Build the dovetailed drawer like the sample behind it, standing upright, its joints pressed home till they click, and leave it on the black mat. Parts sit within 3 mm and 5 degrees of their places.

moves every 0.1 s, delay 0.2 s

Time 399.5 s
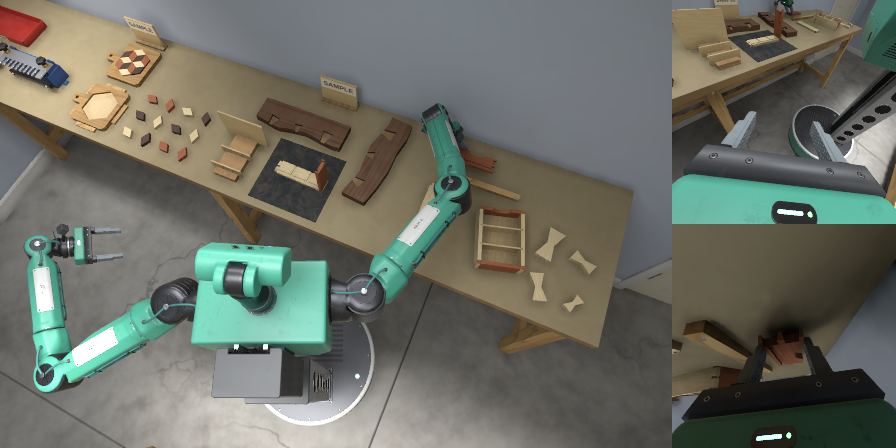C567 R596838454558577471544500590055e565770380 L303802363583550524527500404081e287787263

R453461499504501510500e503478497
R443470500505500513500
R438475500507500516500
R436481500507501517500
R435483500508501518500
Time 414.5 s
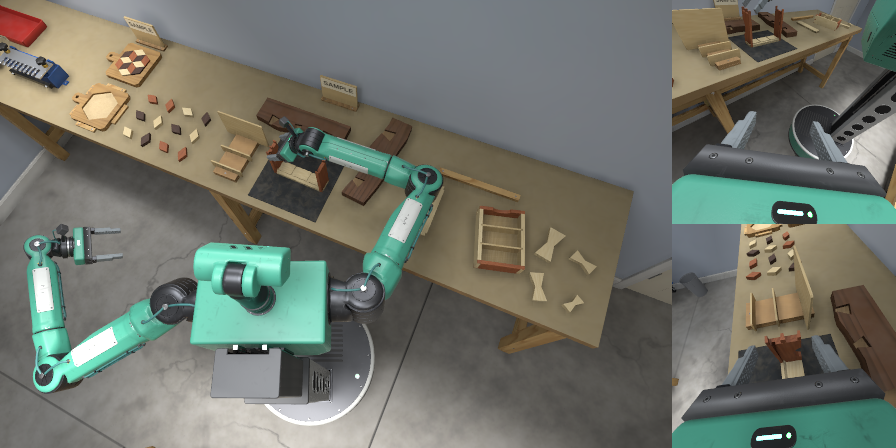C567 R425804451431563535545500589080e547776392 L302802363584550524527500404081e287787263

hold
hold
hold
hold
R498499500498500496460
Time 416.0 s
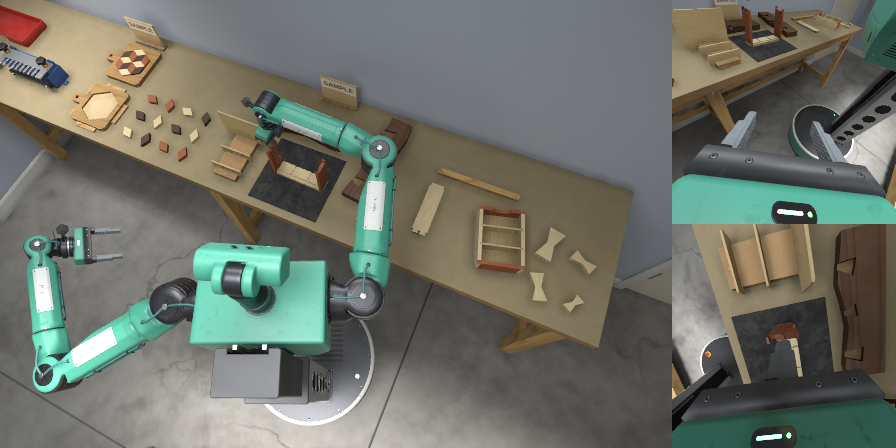C567 R422799453488599506545500589000e510751404 L302802363584550524527500404081e287787263

R501512500
R502515499500500500500
R501512499
R501509499
R501508499
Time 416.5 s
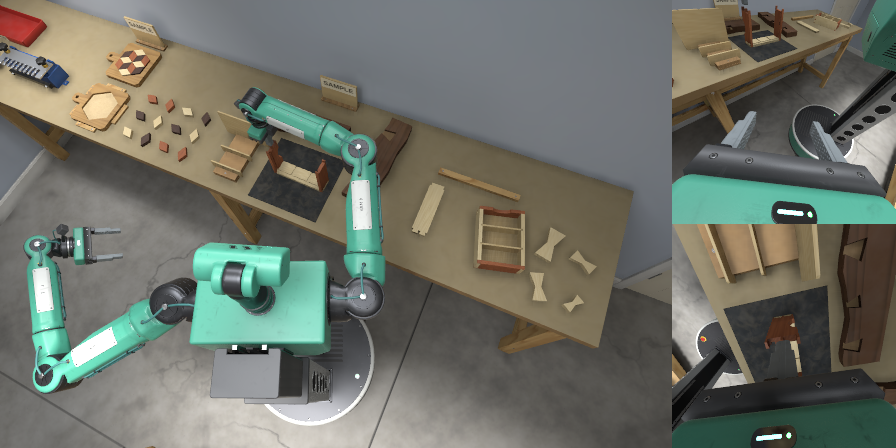C567 R421803454501600500545500589000e500751405 L303802363584550524527500404081e287787263

R501507499
R501509499
R501513499
R501516500
R501517500
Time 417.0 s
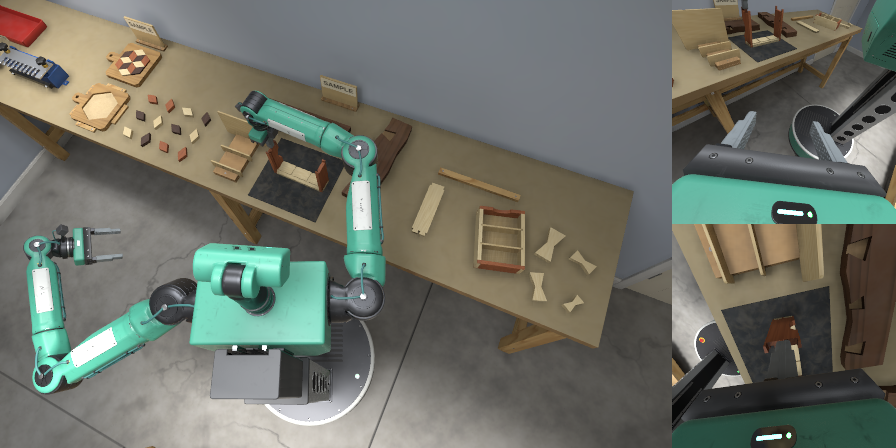C567 R421806454500600500545500589000e500752405 L302802363584549524527500404081e287787263

R501518499
R501519499
hold
hold
R501507499
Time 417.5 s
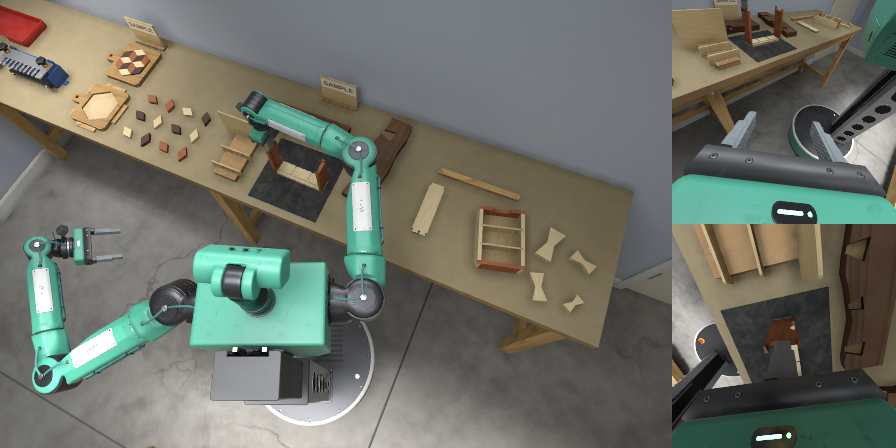C567 R421806454500600501545499589000e499753405 L303802362584549524527500404081e287787263

R501496499499500500540
R501484498500500500540
R501474497501500501540
R503479496502500504540
R506491496504500509539
R508499497508500517500
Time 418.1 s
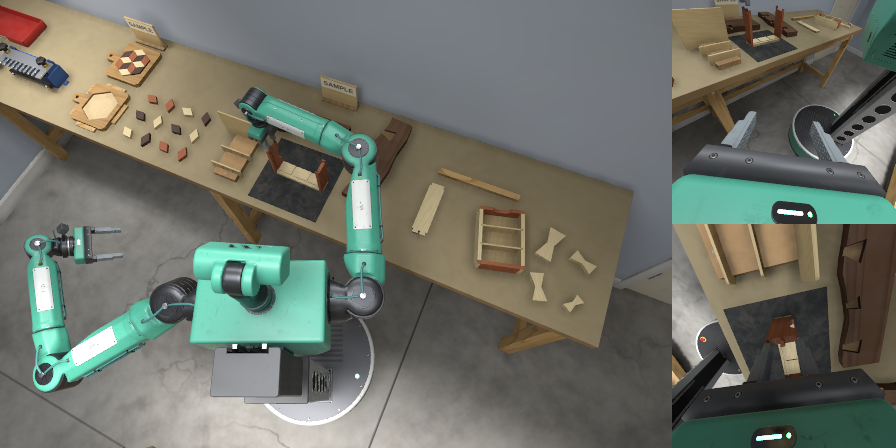C567 R420801454500600500545500589041e500750404 L302802363584550524527500404081e287787263

R509500496511500525500
R509498495513500531500
R509496494514500533500
R509495494515500533500
R508496494513499530500
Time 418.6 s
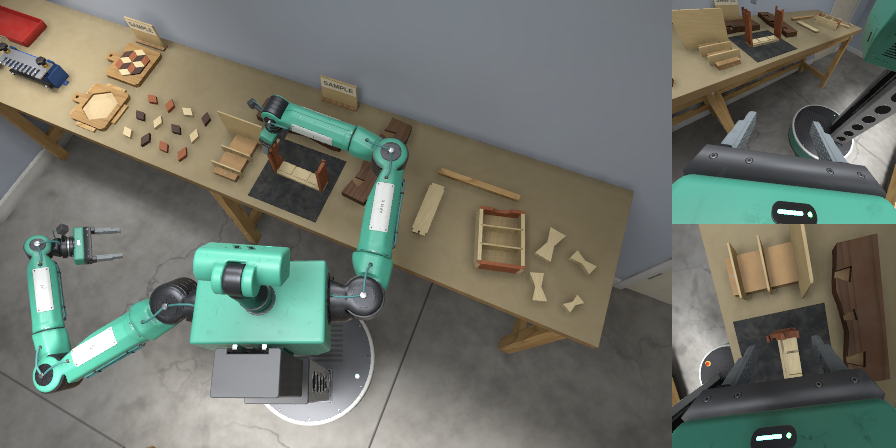C567 R424799452468593517546500589080e524756402 L303802363584550524527500404081e287787263

R507498495509499521500
R504502497505500512500e519517490
R499510499503500507500e506512496
R495520501502500504500
R492526503
